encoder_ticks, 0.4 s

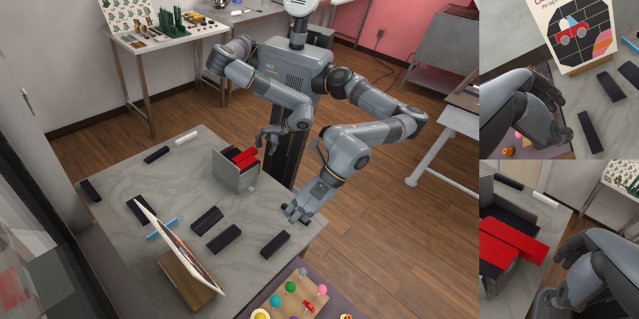R joints 106 14 -91 115 113 -101 -132, 322 50 107, 22 -5 -97, -26 -96 -1, 46, tips 16 15 124, 26 78 125, 6 78 124, -13 40 66. L joints 57 79 -45 99 90 -67 29, 631 299 231, -16 -20 -97, -98 15 13, 35, tips 16 -21 124, 26 -73 124, 6 -72 125, -13 -41 67. Torso joints 672. Base. Camera 1123 376 854, -63 -35 -69, -53 85 6
3254,2205,1017,3357,3330,897,540,46,16,15,124,26,78,125,6,78,124,-13,40,66,2699,2948,1541,3179,3067,1287,2383,35,16,-21,124,26,-73,124,6,-72,125,-13,-41,67,672,0,0,2048

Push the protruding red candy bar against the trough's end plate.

3248,2232,1001,3329,3305,888,485,47,16,15,124,26,79,125,6,79,124,-13,40,66,2699,2948,1541,3179,3067,1287,2383,35,16,-21,124,26,-73,124,6,-73,125,-13,-40,66,672,0,0,2048
